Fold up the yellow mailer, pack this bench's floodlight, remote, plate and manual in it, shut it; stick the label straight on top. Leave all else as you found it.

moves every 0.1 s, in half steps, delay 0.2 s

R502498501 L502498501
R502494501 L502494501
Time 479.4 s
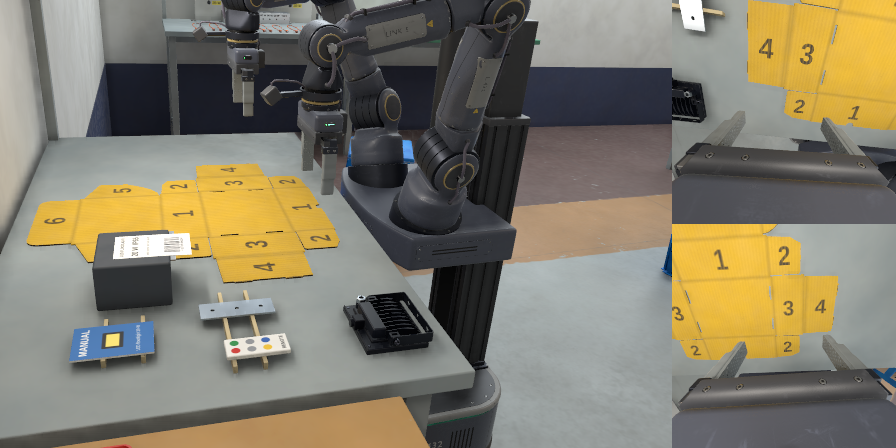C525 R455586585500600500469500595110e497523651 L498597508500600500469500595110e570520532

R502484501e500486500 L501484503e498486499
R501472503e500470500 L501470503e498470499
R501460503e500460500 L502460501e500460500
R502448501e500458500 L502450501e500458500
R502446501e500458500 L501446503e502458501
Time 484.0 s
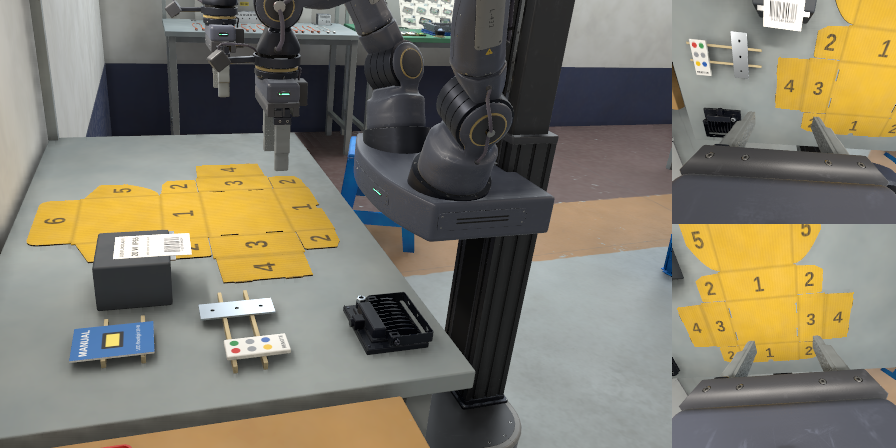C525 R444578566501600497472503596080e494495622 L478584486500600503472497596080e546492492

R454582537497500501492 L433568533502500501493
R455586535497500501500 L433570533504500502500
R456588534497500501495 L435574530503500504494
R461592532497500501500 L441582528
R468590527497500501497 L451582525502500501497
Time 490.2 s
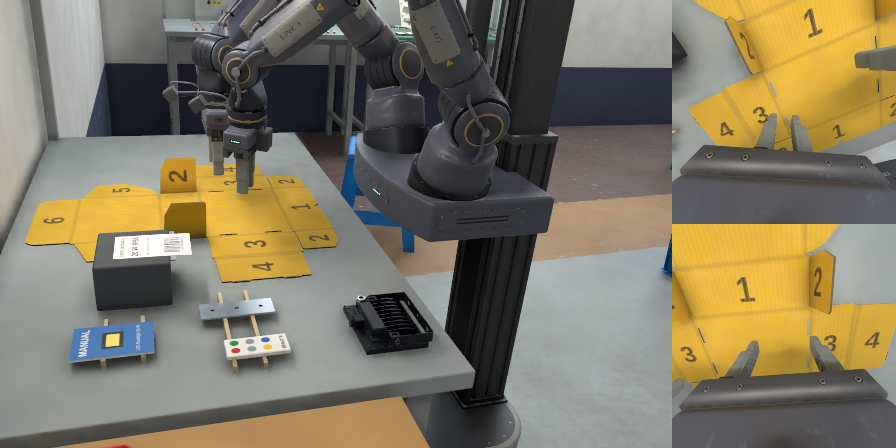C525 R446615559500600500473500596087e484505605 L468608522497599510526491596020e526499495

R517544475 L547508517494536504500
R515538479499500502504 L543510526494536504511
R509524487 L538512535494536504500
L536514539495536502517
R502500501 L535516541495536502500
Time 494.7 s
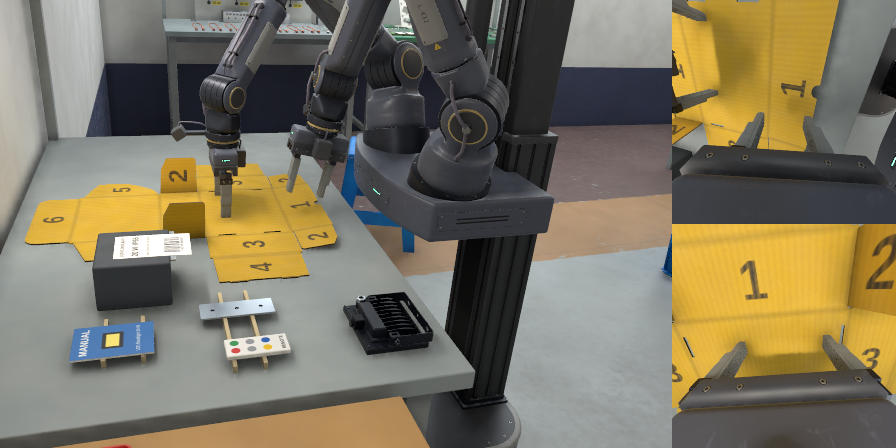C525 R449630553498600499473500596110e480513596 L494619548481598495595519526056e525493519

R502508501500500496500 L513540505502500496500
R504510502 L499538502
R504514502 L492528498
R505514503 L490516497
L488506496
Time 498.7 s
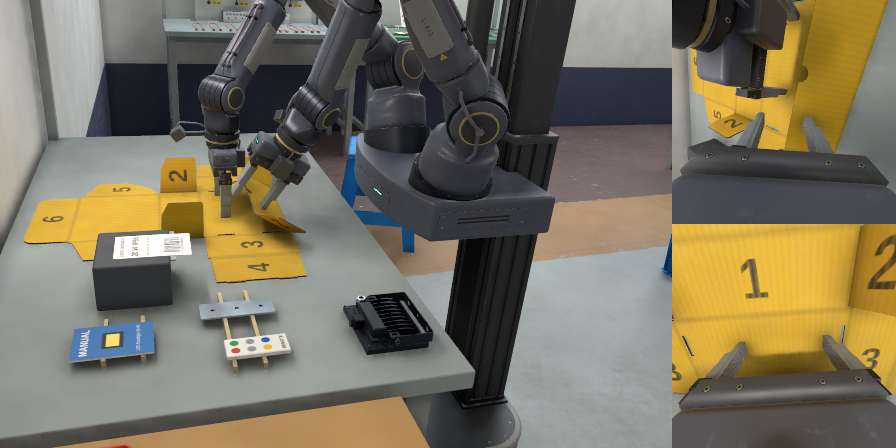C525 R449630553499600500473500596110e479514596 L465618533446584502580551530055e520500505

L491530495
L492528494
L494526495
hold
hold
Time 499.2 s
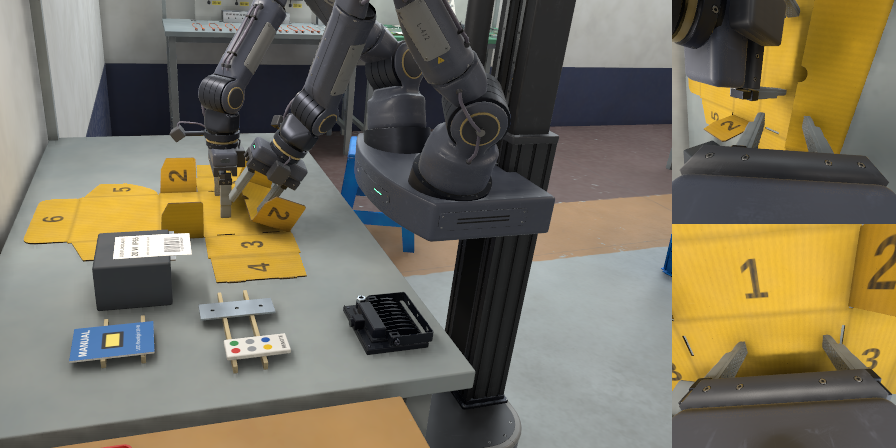C525 R449630553499600500473500596110e480514596 L463621532446584502580551530055e517502504

hold
hold
L504490497
L509466500496500498500
L518452505493500496500
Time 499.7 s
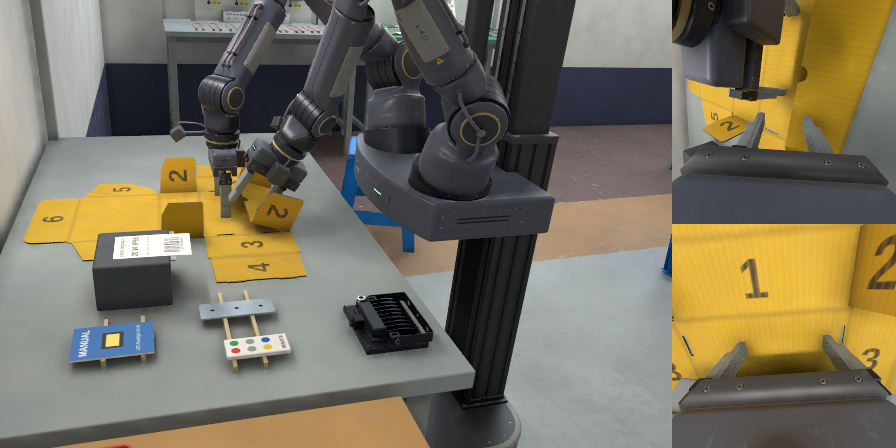C525 R449630553499600500473500596110e480513596 L464620532446584502580551530056e518501505

L522448509489500495500e557446572
R505516503501500498492 L524450515490502493500e561452578
R503496508 L519450516493502492500e558462550
R498470513500502500471 L515454514496500491500e549476509
R497440528 L512466511e531488489
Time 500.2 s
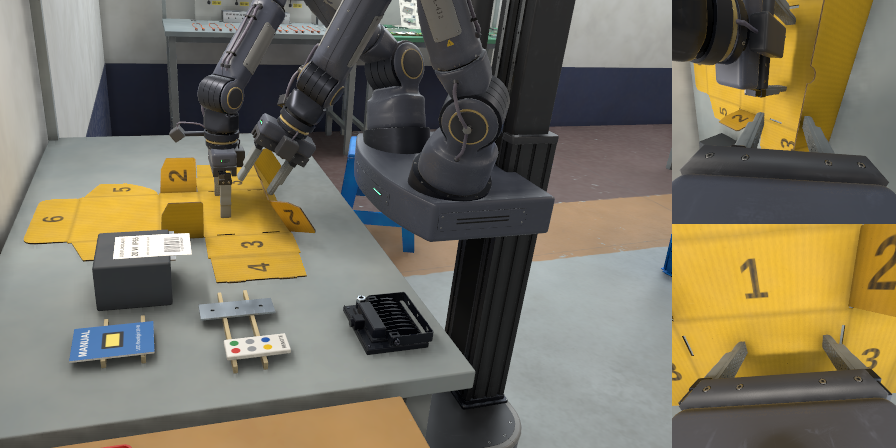C525 R449630554500600500473500596110e479513596 L469608534451587496583548527056e533489519

R505424552500502500460 L508484506499502497503e511496492
R508420572500502500460 L498498504499502493500
R514424579500500500460 L487504503499500484508
R530436578500500500465 L480506499499500475500
R551450576500500500465 L478508500499502468505
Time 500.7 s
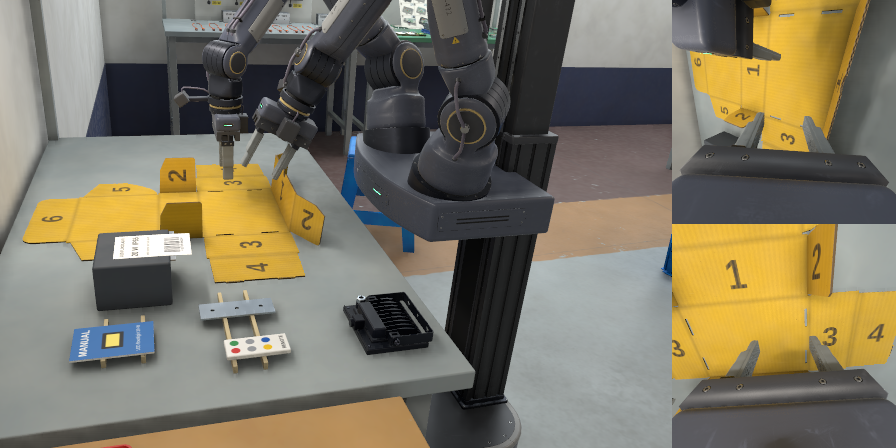C525 R450612568500600500475500597057e488500612 L469604536458591495587541526064e535489515

R573472564 L479518502500502464500
R590492553501500498481 L482534504504502466504
R600502547 L487558503504502471500
R601504545500500500491 L496576500505500478504
R590504539 L500582500505500482500
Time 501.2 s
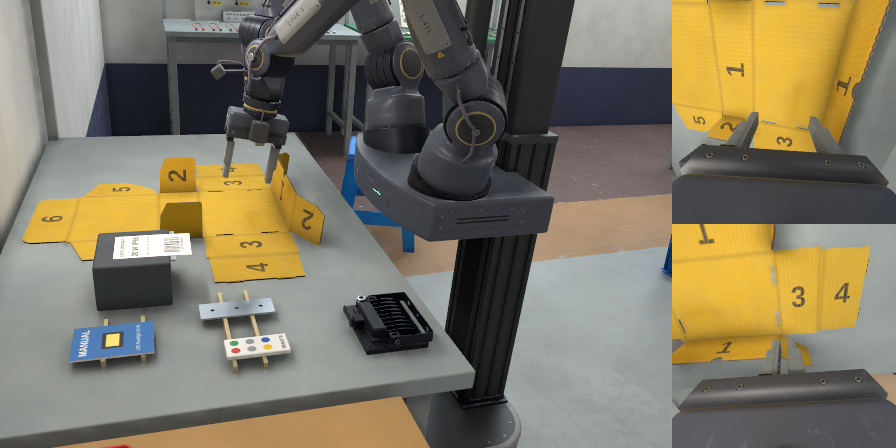C525 R470605584500600499475501597009e504489627 L463612536487599497596513525073e519500508

R574504531 L501580498504500484500
R548502520 L503566499504500488500
R522500509 L502544501
R507500504 L502526501500500500500
L502522501
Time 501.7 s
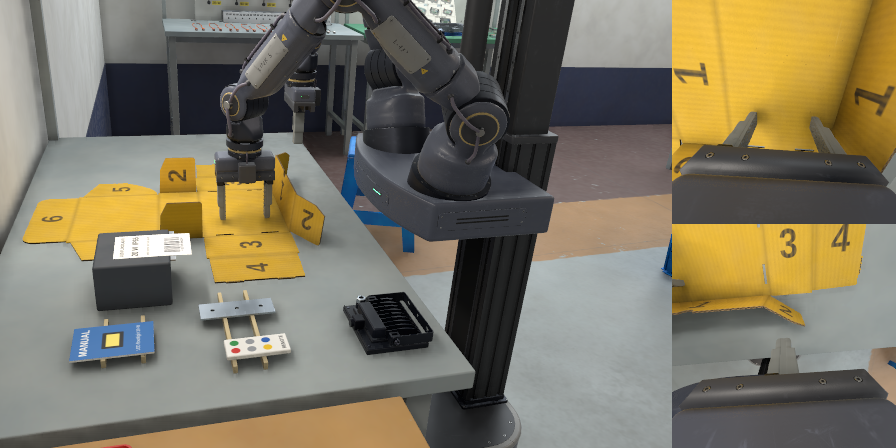C525 R486606592499600499474501597000e513486634 L463630536500600501597500525076e505512507

L503524499
hold
hold
hold
hold
hold
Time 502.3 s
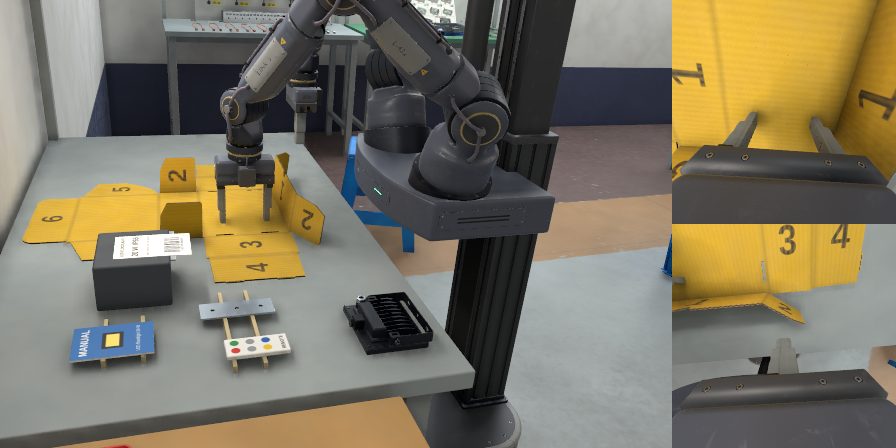C525 R486606592500600499475501597000e512486634 L463630536500600500597500525076e505513507

R496500498
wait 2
R501504498
R500526496
R500554496503500499500
R499578497
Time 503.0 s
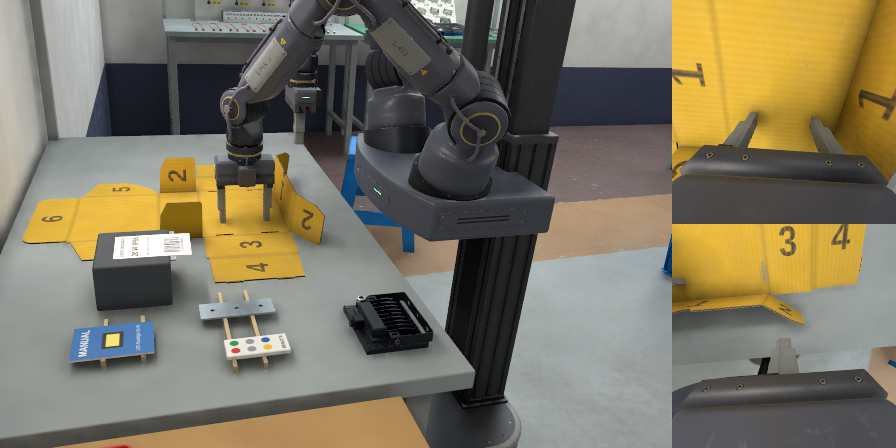C525 R486607592500600499475501597000e510487632 L463630536500600500597500525076e505513507

R497584501
R481574511
R460552517
R440528521
R425508520
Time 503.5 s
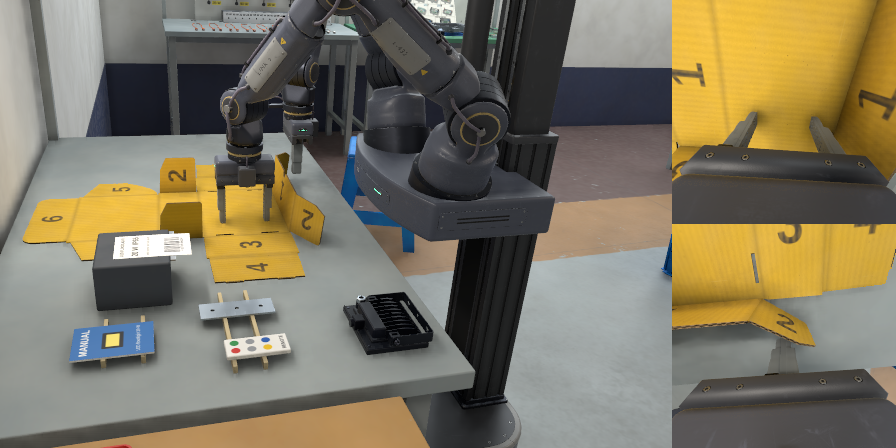C525 R483626592500600501475499597000e494495616 L463630536500600500597500525076e505512507

R418500503
R421498480
R432498454
R448498435
R475500422
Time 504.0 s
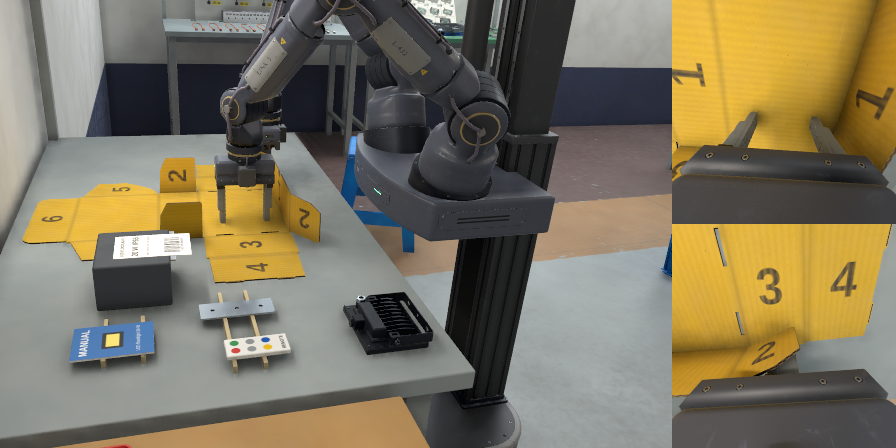C525 R463629592500600501475500597000e485502620 L463630536500600500597500525076e505512507

R499500419
R526498423e504506453
R545498433
R555500454
R549500474
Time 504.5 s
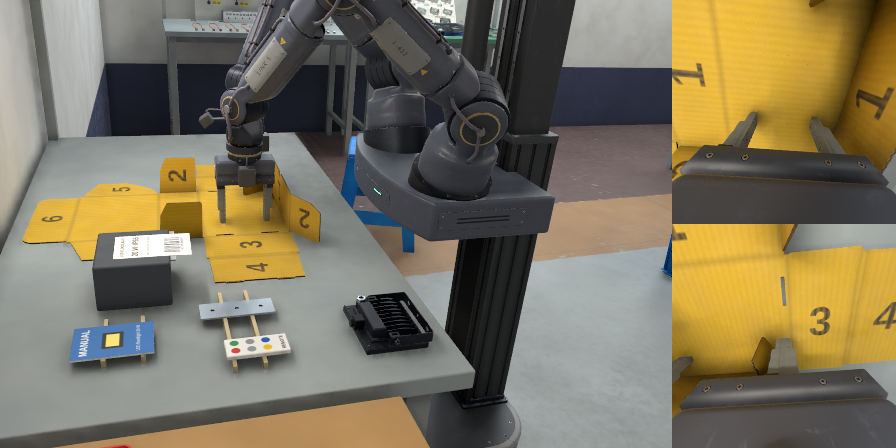C525 R461629572500600501475500597000e484504607 L463630536500600500597500525076e505512507

R501500503
R452500532
R441500562
R453496579
R468482585
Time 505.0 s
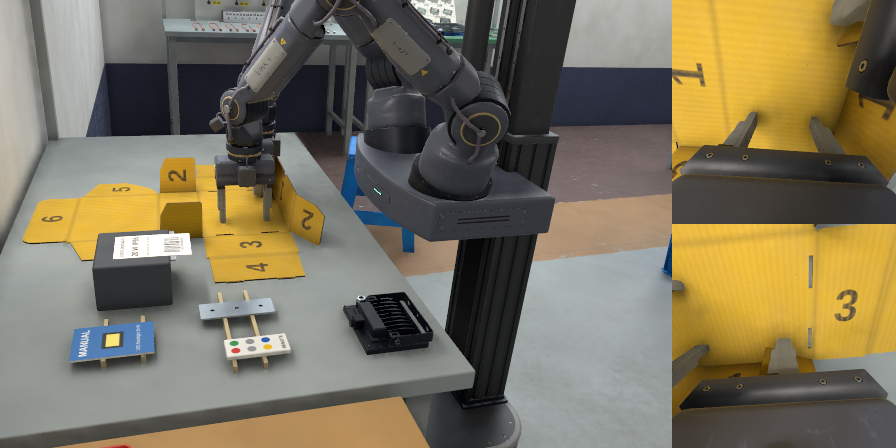C525 R462629572500600501475500597000e483504610 L463630536500600500597500525076e505512507

R475466575501502498510
R458452543502502496500
R433444513501500494517
R421442496503500490500
R419446488504500488524
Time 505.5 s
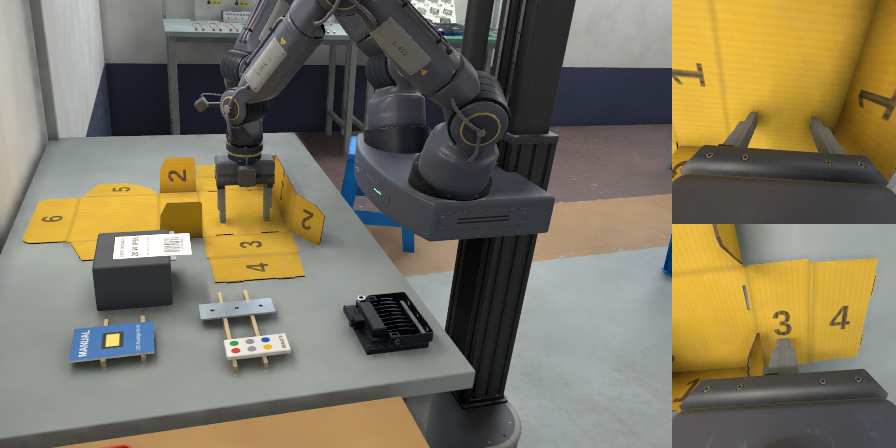C525 R451621589502600501475500597000e484502624 L463630536500600500597500525076e505513507

R422456473504500484500
R423466461506500480509
R427476449506500480500
R432482440505500482500
R450494443504500488500
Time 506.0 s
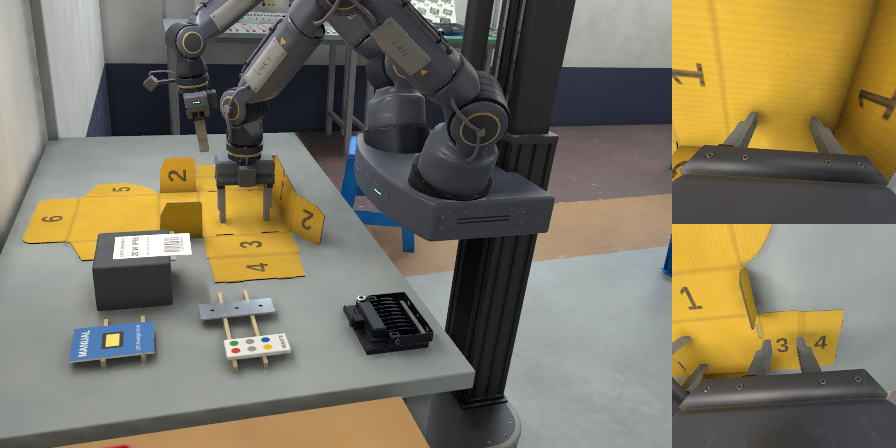C525 R429608582517598504475500597038e473514617 L463630536500600500597500525076e505512507

R469504451
R487504469
R496502487
R498500499
hold
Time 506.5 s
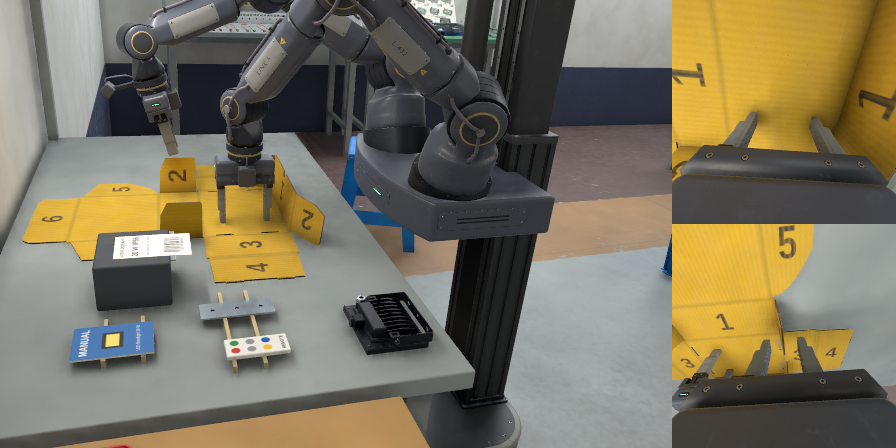C525 R420608571524597506475500597038e467525607 L463630536500600500597500525076e505512507

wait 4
R502500501
hold
hold
R502516501
R502534501500500500497
R500542500
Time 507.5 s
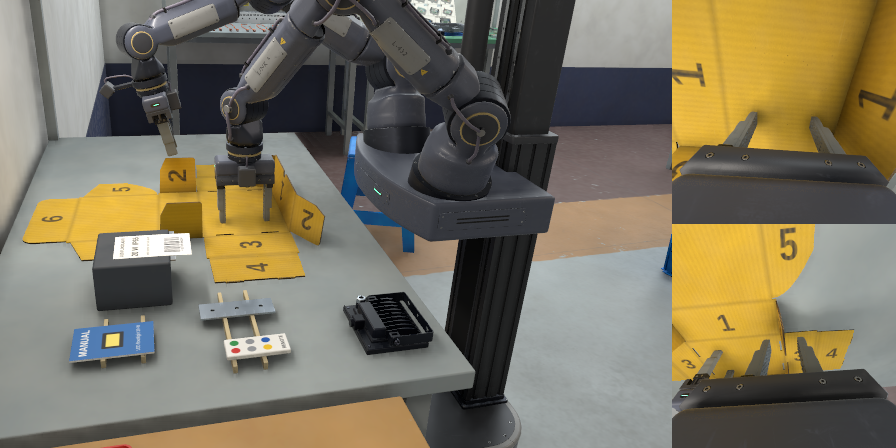C525 R420608571523597506475500597038e467525607 L463630536500600500597500525076e505512507

R500538500
R501522498
hold
hold
R502498501500500500497
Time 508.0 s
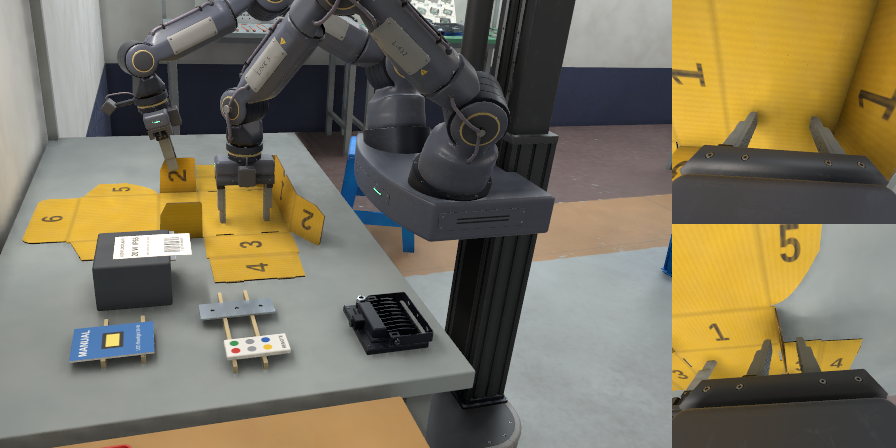C525 R420617571524597506475500597035e466529606 L463630536500600500597500525076e505512507

hold
R500498500500500500497
hold
R500500500500500500497
hold
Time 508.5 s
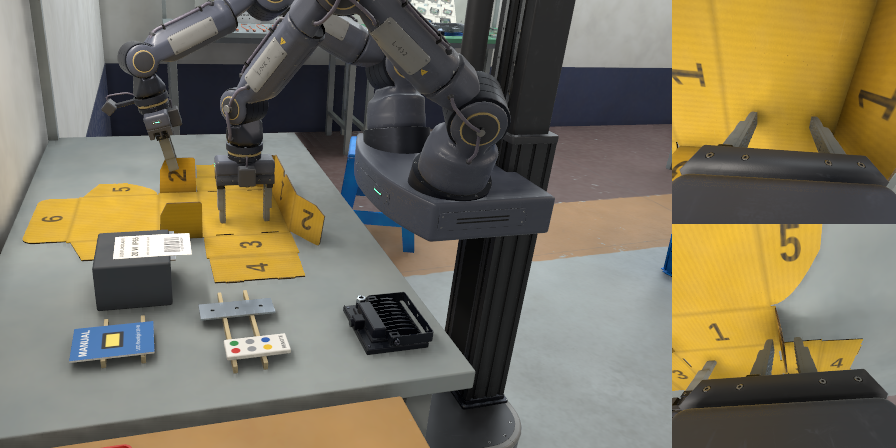C525 R420616571524597506475500597029e466529606 L463630536500600500597500525076e505512507

R502500501500500500497
hold
R500498500500500500497
hold
R500500500500500500497
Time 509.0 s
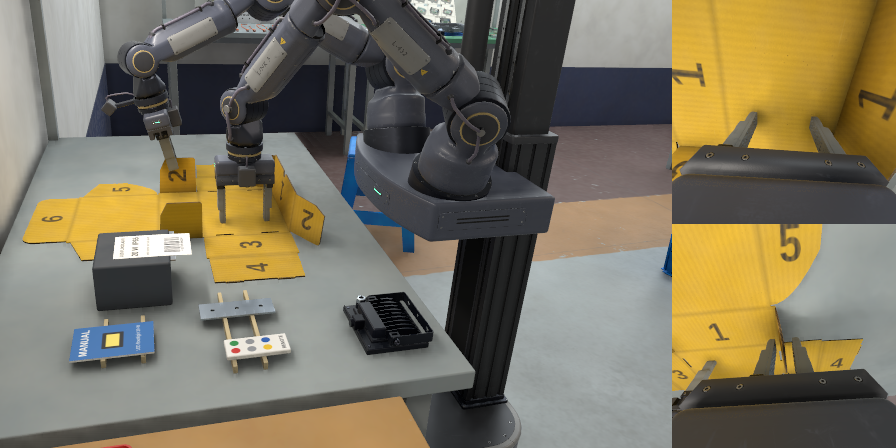C525 R420617571524597506475500597019e466529606 L463630536500600500597500525076e505512507

hold
R502500501500500500497
hold
R500498500500500500497
hold
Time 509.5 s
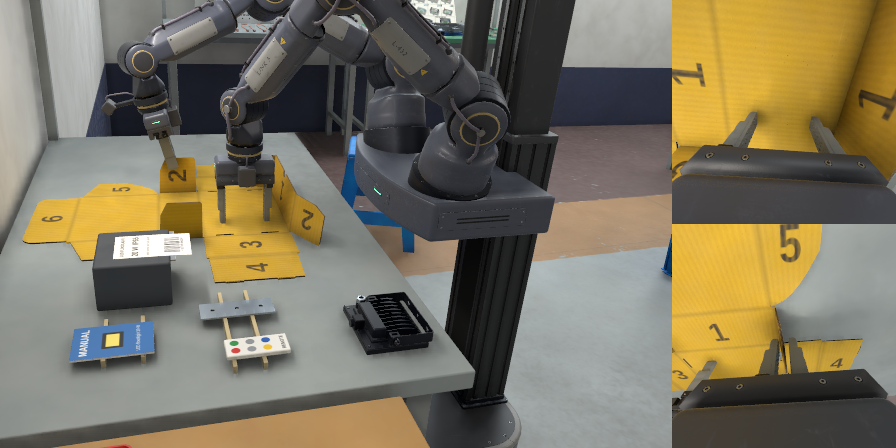C525 R420617571524597506475500597014e466529606 L463630536500600500597500525076e505512507

R501500498500500500497
hold
R502500501500500500497
hold
R501500507502500501500
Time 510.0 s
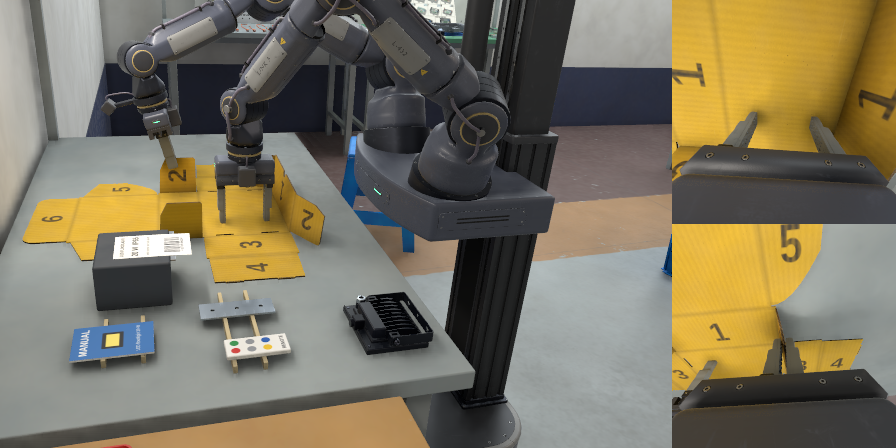C525 R420616570524597506475500597005e466529606 L463630536500600500597500525076e505512507

R506496505503500504500 L503524499
R515492506503500508500
R529484508501500512507
R541480512500500513500
R554482514499500515500
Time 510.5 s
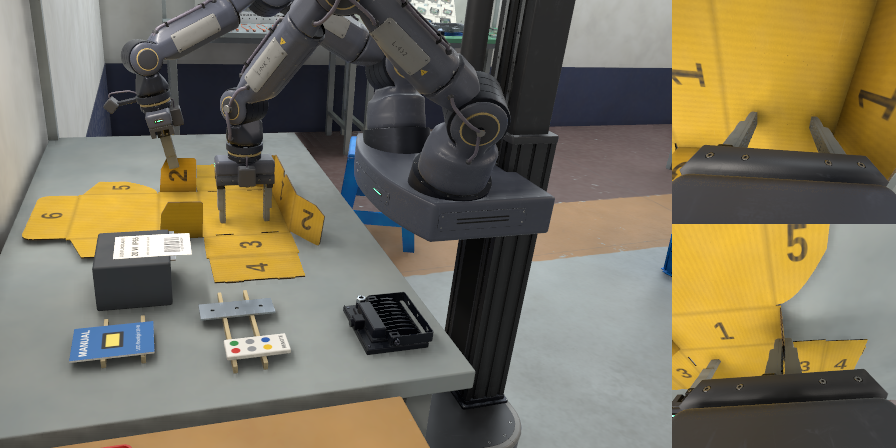C525 R421615569519598504475501597002e469522609 L463630536500600500597500525076e505512507

R562486514499498515500e544438529
R567496514498498517500e544444527
R566508516497498519500
R564520515497498519500
R560528515495498518500
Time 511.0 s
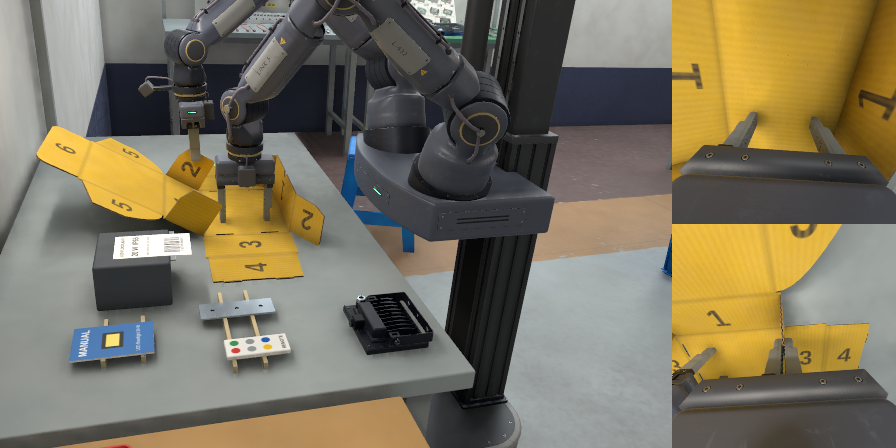C525 R435612572500600500476500597003e481505616 L463630536500600500597500524076e505512507

R550534512496498516500
R539534511498498513500
R528526507499498506500
R518520505
R510524503
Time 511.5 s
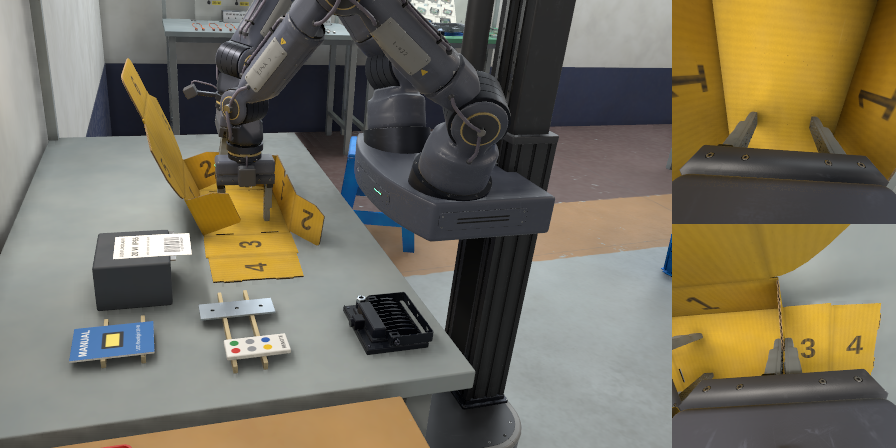C525 R446618575483598495476500597003e488499614 L463630536500600500597500524076e505513507

R504530500
R498538499
R494544499 L501520498500498500497
R492544498 L501494498
R494538499 L504462497
